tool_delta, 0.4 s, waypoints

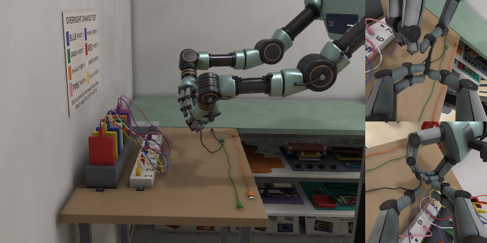R 34 363 1379, 5 70 -72, -54 -58 -60, 20, tips 0 -19 146, 12 17 147, -12 18 147. L 74 394 1355, -3 70 72, 87 -34 36, 3, tips 0 11 129, 12 -10 130, -12 -9 130. Base. Camera 1398, 0 27 96, 100 -1 0

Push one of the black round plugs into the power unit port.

R519487507505505504499t500499500i500500500m500500500 L499500500500499499497t500493495i500507497m500505498 B500501500
